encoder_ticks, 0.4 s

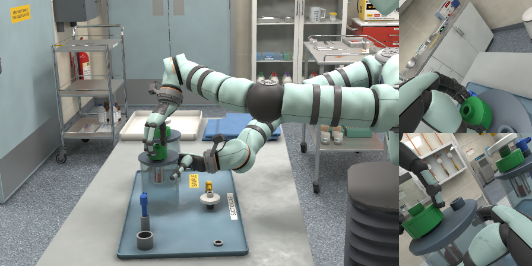R joints 90 -2 -92 48 13 -60 -153, 649 213 106, 57 80 -21, 81 -58 0, 81, tips 12 -8 104, 18 96 100, 3 95 103. L joints 95 35 -67 52 108 -142 163, 652 235 178, 0 1 -100, -20 -98 -1, 47, tips 13 -9 105, 18 -69 106, 3 -69 105. Torso joints 235. Base. Camera 222 1432 620, 25 -92 -30, -97 -25 -2
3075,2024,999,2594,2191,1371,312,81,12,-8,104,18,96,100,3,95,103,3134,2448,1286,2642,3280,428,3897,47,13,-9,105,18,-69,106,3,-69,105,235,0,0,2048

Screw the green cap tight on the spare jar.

3075,2024,999,2594,2192,1370,312,76,12,9,107,19,89,102,3,84,105,3085,2516,1335,2789,3174,523,3717,25,14,-31,101,18,-56,104,3,-62,104,235,0,0,2048
